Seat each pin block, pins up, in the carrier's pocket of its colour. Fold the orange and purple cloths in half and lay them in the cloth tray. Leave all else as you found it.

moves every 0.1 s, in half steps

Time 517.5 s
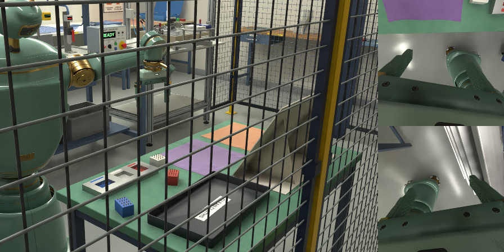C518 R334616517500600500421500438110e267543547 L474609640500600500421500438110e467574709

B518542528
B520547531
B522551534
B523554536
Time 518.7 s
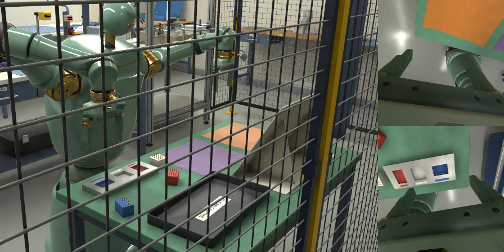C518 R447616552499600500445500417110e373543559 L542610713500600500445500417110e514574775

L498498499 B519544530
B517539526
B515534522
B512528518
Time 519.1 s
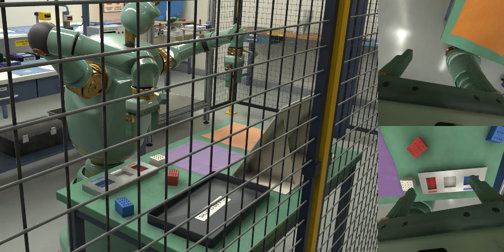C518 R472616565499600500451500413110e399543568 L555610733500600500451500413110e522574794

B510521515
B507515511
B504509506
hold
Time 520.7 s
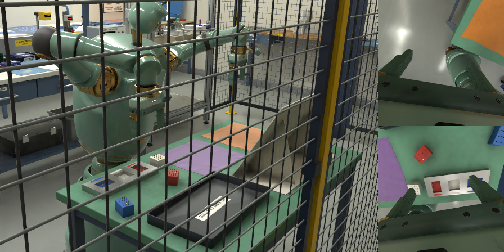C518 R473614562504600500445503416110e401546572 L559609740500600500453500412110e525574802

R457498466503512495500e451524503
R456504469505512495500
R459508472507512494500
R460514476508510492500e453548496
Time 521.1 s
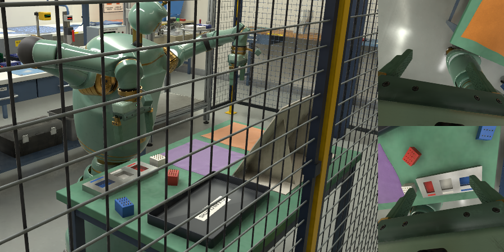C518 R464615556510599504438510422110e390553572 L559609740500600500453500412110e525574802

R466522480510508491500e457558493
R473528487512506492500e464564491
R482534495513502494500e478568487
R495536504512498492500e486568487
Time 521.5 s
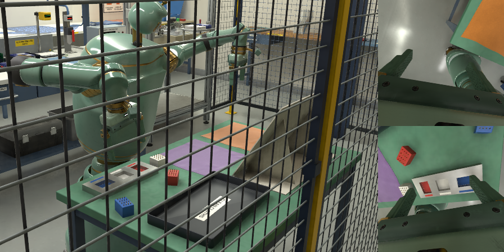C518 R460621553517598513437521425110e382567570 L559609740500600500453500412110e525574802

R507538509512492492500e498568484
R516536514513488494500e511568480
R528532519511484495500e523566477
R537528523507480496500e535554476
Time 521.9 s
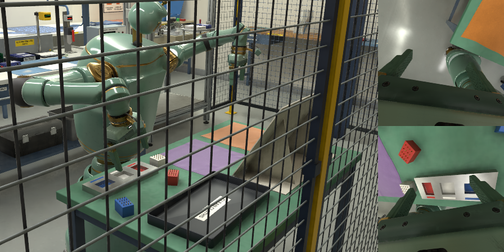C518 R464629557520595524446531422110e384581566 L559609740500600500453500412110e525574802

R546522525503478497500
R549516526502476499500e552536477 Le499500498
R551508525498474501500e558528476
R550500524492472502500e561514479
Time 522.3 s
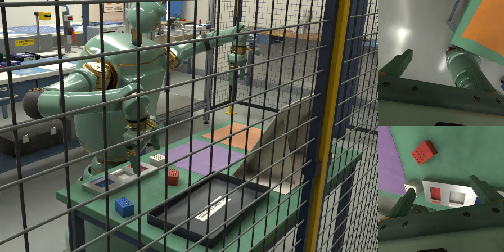C518 R475632562515595527461531413110e395589561 L559610740500600500453500412110e525574802

R547496520490474503500e557500482
R544488515488476503500e552488486
R539484512484476502500e553482490 Le496494501
R536480509483478505500e552476492
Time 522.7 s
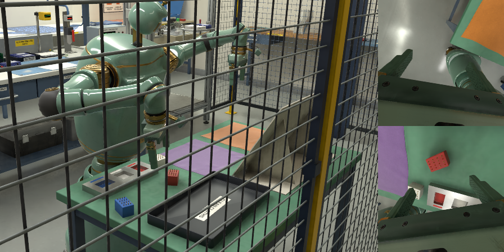C518 R483630565509597521476522406110e407588558 L559610740500600500453500412110e525574802

R529478507483480505500e542472495
R525478501483484505500e541470497
R520478499483486505500e533472499
R515478496485488504500e527472501
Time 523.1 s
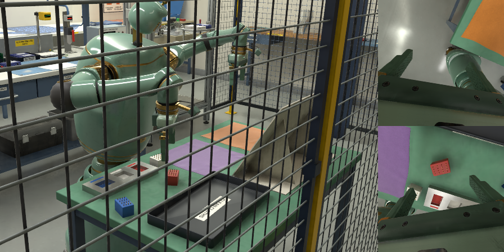C518 R489625565502600508489508401110e416582557 L559609740500600500453500412110e525574802

R512482497487492504500e519478501
R509484495490494503500e517482502
R505488496492496502500e511486501
R502490499494496502500e504492501
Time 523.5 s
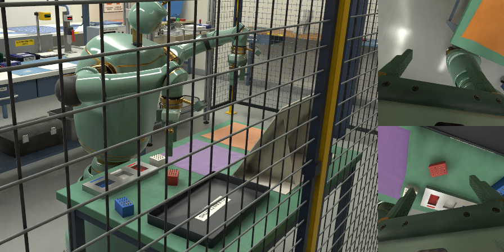C518 R491622564500600500493500400110e419577558 L559610740500600500453500412110e525574802

Re504494501
R500498500500500500500
hold
hold
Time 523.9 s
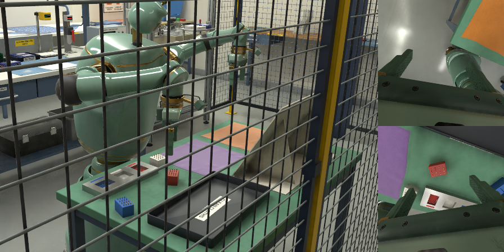C518 R491622564500600500493500400110e420577558 L559610740500600500453500412110e525574802

R501512502500500500486
R501528504500500500480
R501544504500502500500
R503556503500502500493
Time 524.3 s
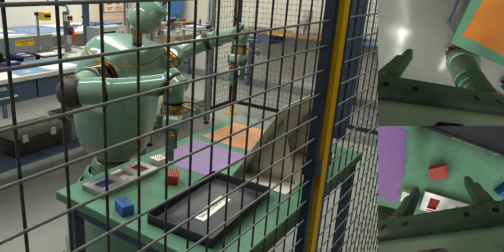C518 R492629565500600500492500400083e420579557 L559609740500600500453500412110e525574802

R504562505499502498500
R504562505499502498494
R501556504
R501550504500500500495
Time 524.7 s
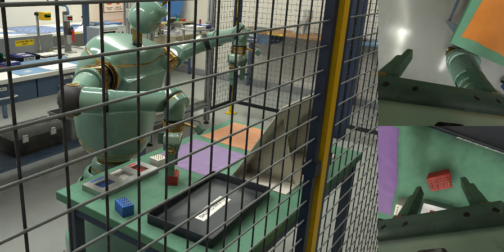C518 R492642566500600500491500400072e421584557 L559609740500600500453500412110e525574802

R501540502
R500530500499498498488
R498514501
R498504501500502500478
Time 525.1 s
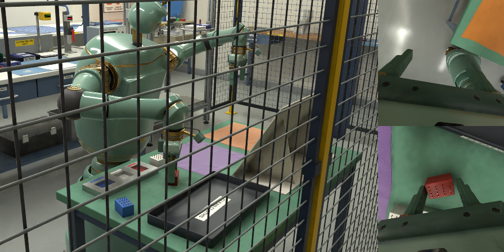C518 R492648566500600500492500400049e421587557 L559609740500600500453500412110e525574802

hold
hold
hold
R500484500
R498466501
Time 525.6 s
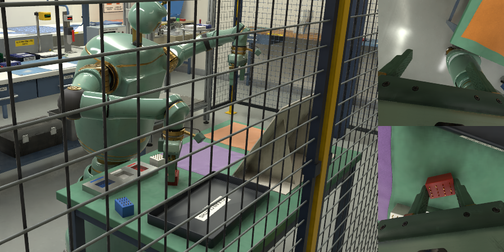C518 R492647566500600500491500400049e421586557 L559610740500600500453500412110e525574802

R491442505
R484428509500496500500
R478444510500484500500
R476470511500472500500
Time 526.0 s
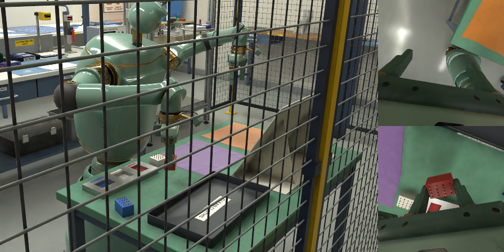C518 R490634567501600500496500400049e418582557 L559609740500600500453500412110e525574802

R474486511500466500500
R468492513501464502500
R465496516501464502500
R464498518500464500500
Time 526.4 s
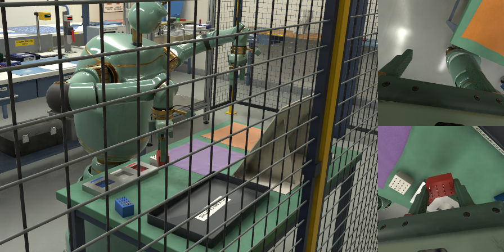C518 R483633570500600500522500403049e412583557 L559610740500600500453500412110e525574802

R464498518500464500500
R463498516500464500500
R463500516501464502500
R461500517501464502500
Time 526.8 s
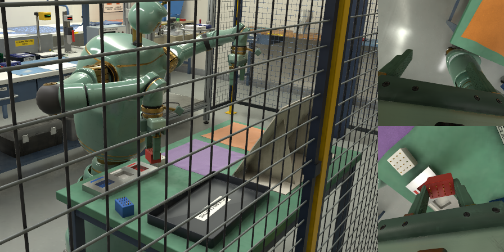C518 R475633574501600500548499412049e405584558 L559609740500600500453500412110e525574802

R463500516500464500500
R465500518500464500500
R469504515501464502500
R472508512501466502500
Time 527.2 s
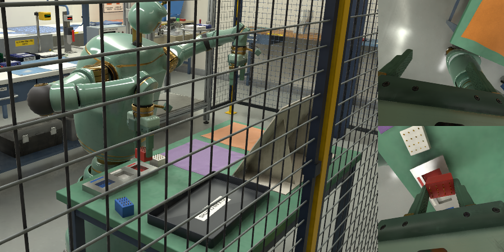C518 R468633577500600500570500428049e398586560 L559609740500600500453500412110e525574802

R476514511502476499500
R480520510502486499500
R487526506500494500500
R495528504
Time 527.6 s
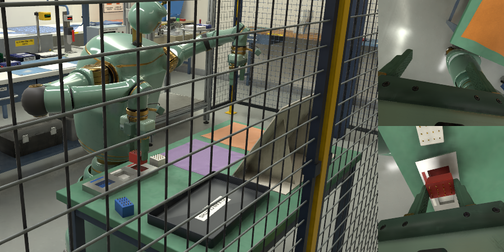C518 R464637579500600500578500438049e394587561 L559609740500600500453500412110e525574802

R499518502
R498504501
hold
hold
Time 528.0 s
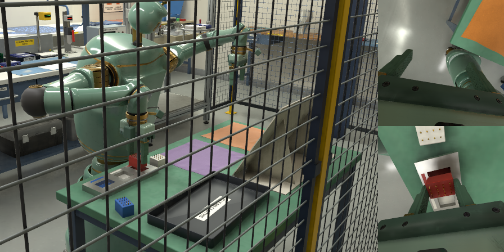C518 R464640579500600500578500438049e393587562 L559609740500600500453500412110e525574802

R501506504498498501500
R504512505498496501500
R503516503
R501520502
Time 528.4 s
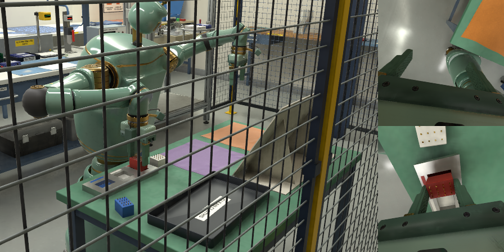C518 R464642579500600499579500439049e394588561 L559610740500600500453500412110e525574802

R501522502
R498526501
R498528501
hold
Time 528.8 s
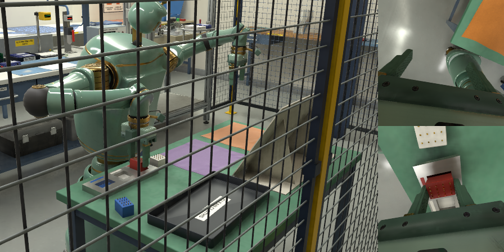C518 R465643580500600498579499439049e395588561 L559610740500600500453500412110e525574802

R498524499
hold
hold
R498514499
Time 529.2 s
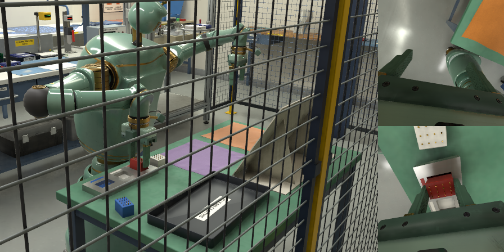C518 R465643580500600498580499439049e395588561 L559610740500600500453500412110e525574802

R498506499
R498498501
R498490501
R498488501
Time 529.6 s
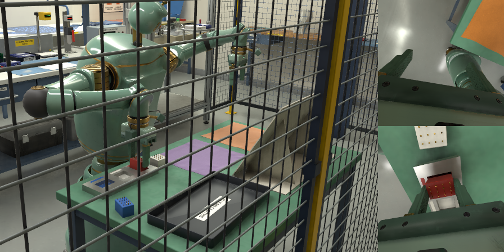C518 R464643580500600500579500439049e395588561 L559610740500600500453500412110e525574802

R500492500502502501500
R500506500
R499518498
R498520501
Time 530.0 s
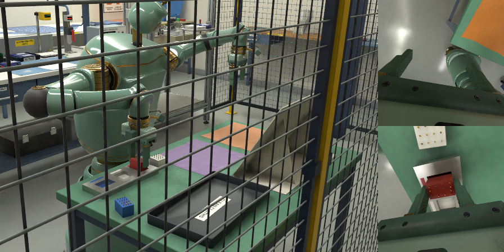C518 R465643580499600500579501439049e395588561 L559609740500600500453500412110e525574802

R498522501
R498522501
hold
R498522499504500499500
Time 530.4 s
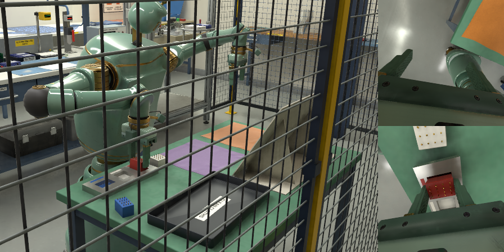C518 R465644580499600499579500439049e395588561 L559610740500600500453500412110e525574802

hold
hold
R498520499504502499500
hold
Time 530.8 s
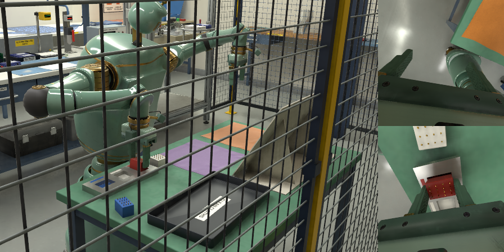C518 R465644580500600500579500438049e395588561 L559610740500600500453500412110e525574802

hold
R497520497504502501500
hold
hold
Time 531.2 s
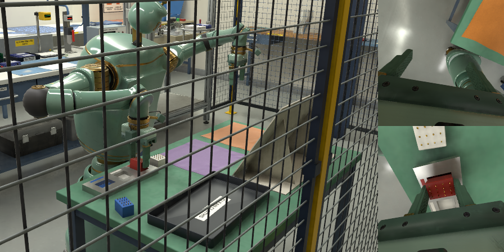C518 R465644580500600500578500438049e395588561 L559610740500600500453500412110e525574802

hold
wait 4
R496508499
R498498499
R498492501506500498500
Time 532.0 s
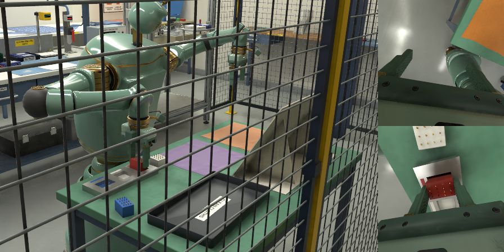C518 R465643580500600502578501438049e395588561 L559610740500600500453500412110e525574802

R498488501509500493500
R501490504509500489500
R501494504511498489500
R501498502509498489500
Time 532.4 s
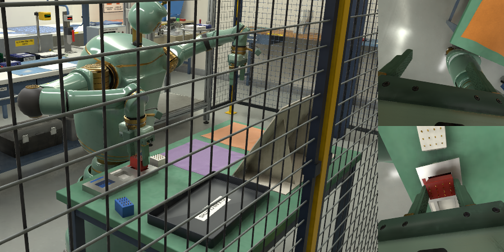C518 R465642580507599510579500439049e390588563 L559609740500600500453500412110e525574802

R500498500508500492500
hold
hold
hold
R500502500502500499500
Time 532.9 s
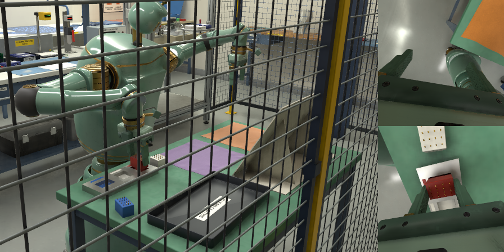C518 R465641580510599512579500438049e388588564 L559609740500600500453500412110e525574802

R501504502504500499500
R501512502
R500518500
R500520500
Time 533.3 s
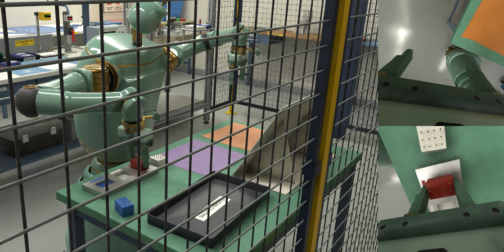C518 R465644580510599514579501438049e388588564 L559609740500600500453500412110e525574802

R498518501
R498510501
hold
hold
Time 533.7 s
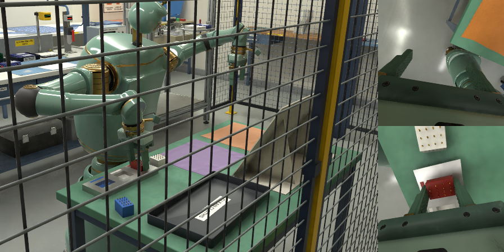C518 R465646580510599514579500438049e388588564 L559609740500600500453500412110e525574802

R500506500500500500513
hold
hold
hold
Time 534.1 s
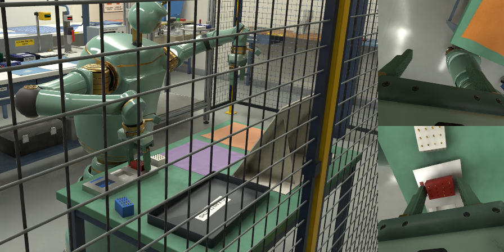C518 R465646580510599513579500438062e388588564 L559609740500600500453500412110e525574802

R499502502
R499490502
R499474502
R503454503
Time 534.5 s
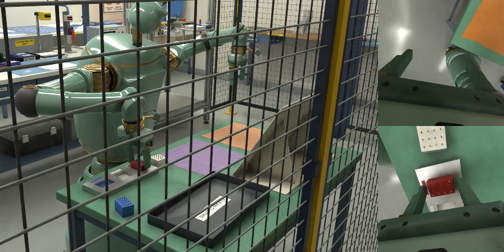C518 R465642581510599513579500438062e388588564 L559609740500600500453500412110e525574802

R507444509500500500503
R521458525495504505500
R539484543488508510516e579488470
R551500557485510512500e603482467
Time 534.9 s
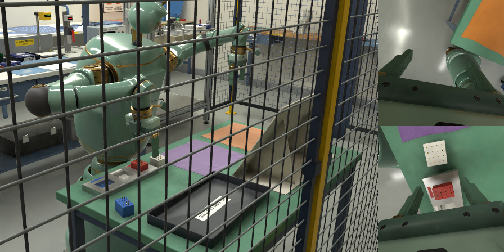C518 R471636587506600507576500435078e397586560 L559609740500600500453500412110e525574802

R551504557485512512500
R539504545490508509500
R525504530493506506500
R510502514
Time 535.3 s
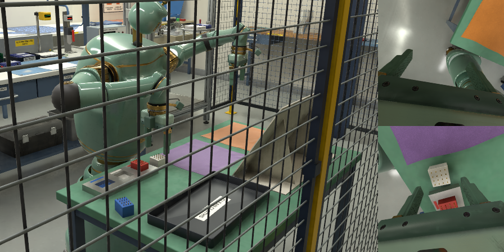C518 R479637596500600500572500431078e417583557 L559609740500600500453500412110e525574802

R503500503500500500503
R500498500
hold
hold
hold
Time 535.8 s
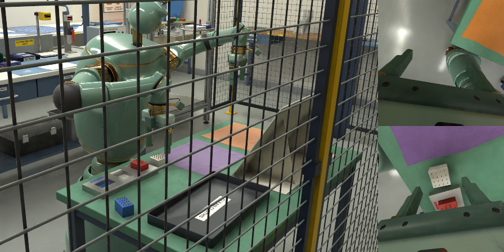C518 R479637596500600500573500431081e418583557 L559609740500600500453500412110e525574802

R501510502500500500496
R501522504500500500489
R501534504
R501538504500500500496
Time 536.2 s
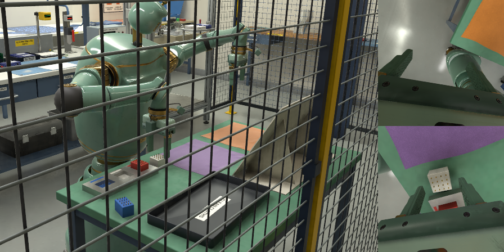C518 R479642596500600500573500431066e419584557 L559609740500600500453500412110e525574802

R501536502
R500526500499498498488
R498514501499500498500
R498504501500502500478
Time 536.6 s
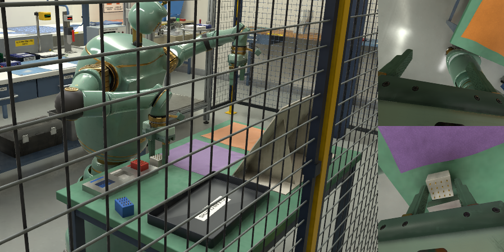C518 R479647597500600500573500431054e419587557 L559609740500600500453500412110e525574802

hold
hold
hold
R500484500
R498464499
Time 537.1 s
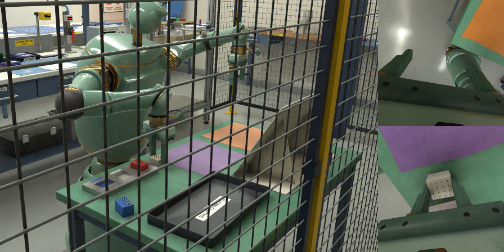C518 R479646597500600500572500431043e419587557 L559610740500600500453500412110e525574802

R492440494
R483428482
R464444458500496500500
R445470436500494500500
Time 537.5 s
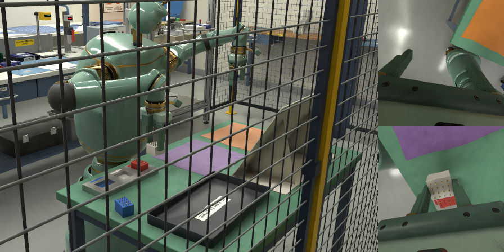C518 R475633592501600500573500432043e411583558 L559610740500600500453500412110e525574802

R433488423500492500500
R430496418499492502500
R430502420499492502500
R436508426498494501500
